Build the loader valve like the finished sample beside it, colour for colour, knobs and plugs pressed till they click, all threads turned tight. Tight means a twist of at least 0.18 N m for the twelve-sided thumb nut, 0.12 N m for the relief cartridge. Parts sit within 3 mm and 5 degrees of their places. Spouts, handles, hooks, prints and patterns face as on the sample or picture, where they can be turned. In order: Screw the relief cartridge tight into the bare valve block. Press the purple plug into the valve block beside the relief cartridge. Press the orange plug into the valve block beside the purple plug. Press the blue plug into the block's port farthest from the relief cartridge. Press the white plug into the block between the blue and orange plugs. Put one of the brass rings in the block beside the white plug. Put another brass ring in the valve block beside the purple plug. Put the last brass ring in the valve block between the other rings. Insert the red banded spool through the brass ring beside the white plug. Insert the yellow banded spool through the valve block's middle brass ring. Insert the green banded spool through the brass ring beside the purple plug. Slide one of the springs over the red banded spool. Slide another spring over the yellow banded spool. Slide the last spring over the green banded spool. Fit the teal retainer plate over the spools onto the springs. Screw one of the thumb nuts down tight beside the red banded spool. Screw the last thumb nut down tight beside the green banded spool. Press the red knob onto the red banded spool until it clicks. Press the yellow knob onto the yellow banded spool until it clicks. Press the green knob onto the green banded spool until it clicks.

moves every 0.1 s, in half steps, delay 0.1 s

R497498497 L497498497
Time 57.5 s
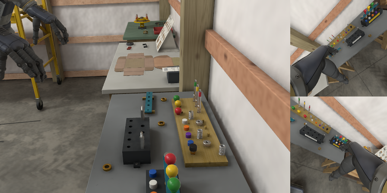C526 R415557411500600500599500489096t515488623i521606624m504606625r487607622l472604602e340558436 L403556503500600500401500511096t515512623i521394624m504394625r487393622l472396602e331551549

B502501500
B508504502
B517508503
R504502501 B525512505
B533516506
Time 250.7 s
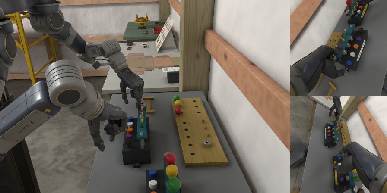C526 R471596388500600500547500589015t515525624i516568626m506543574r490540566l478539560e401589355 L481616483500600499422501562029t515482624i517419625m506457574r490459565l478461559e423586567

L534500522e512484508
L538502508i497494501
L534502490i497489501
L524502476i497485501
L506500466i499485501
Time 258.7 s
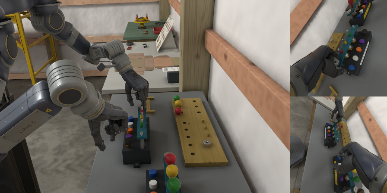C526 R471596389500600500547500589015t515525624i516568626m506543574r490540566l478539560e401589355 L486617480501600500421500561023t514478625i514423626m507457574r490460566l478461559e431586563

L532500516i499498500
L528500524t498496499
L528498520t494493498
L498498512t493489498
L464498504500494498500t494487498e474510508
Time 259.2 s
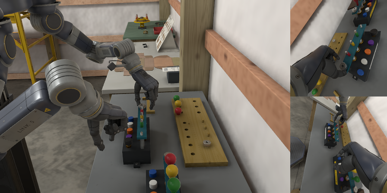C526 R471596389500600500547500589015t515525624i516568626m506543574r490540566l478539560e401589355 L496617480500600500421500562030t518487625i515429625m507457574r490460566l478461560e436584561

L462500500500456500500t498490499e478530482
L480498498500422500500t502499500i500503500e498544450
L492498500500440500500t502504501
L498500500t502506501i500504500
L500502502i500504500
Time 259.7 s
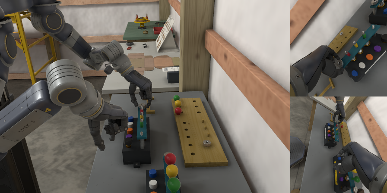C526 R471596389500600500547500589015t515525624i516568626m506543574r490540566l478539560e401589355 L491617480500600500404500528018t514477624i515430625m507457574r490460566l478461560e433591555

Lt501502500
Li500504500
Lt500494499i500503499
Lt501482497i502514496m500500498r500500498l501500498
L496498502500506500500t502470492i504526490m500500497r500500497
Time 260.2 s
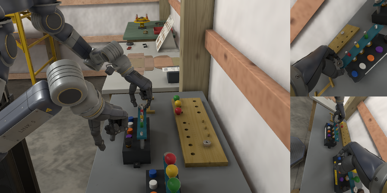C526 R471596389500600500547500589015t515525624i516568626m506543574r490540566l478539560e401589355 L491617480500600500404500526019t515479624i515434625m507457574r490460566l478461560e434591555

L496500502500544500500t504467487i506533484m500500497r500500497l501499497
L496500502500584500500t504469487m500500497r500500497
L496500502500600500500t503468486i507535483m500500497r500500497l501500498
L496498500498596500500t501469487m500500497r500500497l500500498
L496498500498564500500t499469487m500500497r500500497l500500498e522456524
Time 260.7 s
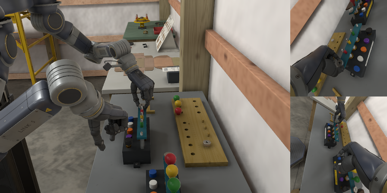C526 R471596389500600500547500589015t515525624i516568626m506543574r490540566l478539560e401589355 L491617481500600501428499570010t519470623i515435625m507457570r490460561l479460556e434583564

L494498498498528500500t496470487m500500497l500500498
Li507536483m500500497r500499497l500499498
hold
Lt495474490i506531486m500500498l500500499
L494498498t497489497i503514496m500499500r500500501
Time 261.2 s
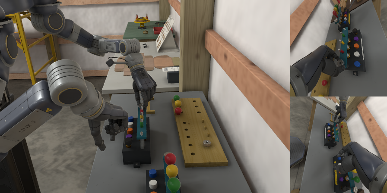C526 R471596389500600500547500589015t515525624i516568626m506543574r490540566l478539560e401589355 L492617481501600500451500587009t522470623i515435625m507457565r490459557l478459552e436578567

Lt500501500i500499500m500500501r500501501l500501501
L494496498t500502500i500498500
Lt499503500i500497500
Lt499503500i500497500
L498500500500498500500t497505501i500496500m500500504r500500502l501500502
L498502502500468500500t495504501i500498500m500500506l501500504
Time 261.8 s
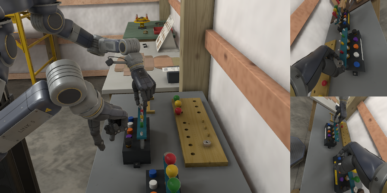C526 R471596389500600500547500589015t515525624i516568626m506543574r490540566l478539560e401589355 L491617480500600500452500588015t522474623i515431625m507457566r490460558l478460553e437578567

L496502502500428500500t495503501i500499500m499500506r500499504
L496498500500406500500t496502500m499500504r500500504l500500504
L498496500500396500500t497499500i500501500m500500503r500500504l500501503
L500498500500420498500t498494500i500505500r500500504
L500500500500462498500t499495500m500499501
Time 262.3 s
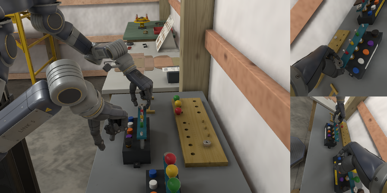C526 R471596389500600500547500589015t515525624i516568626m506543574r490540566l478539560e401589355 L491617480499600500409499542020t516478624i515428625m506457573r490460564l479461559e434588559

Lt500495500i500505500
Lt500495500i500505500
Lt500499500i500502500
Lt501485495i502516495m500500499r500500498l500499499
Lt503472489i505529488m500500497r500500497l501500497
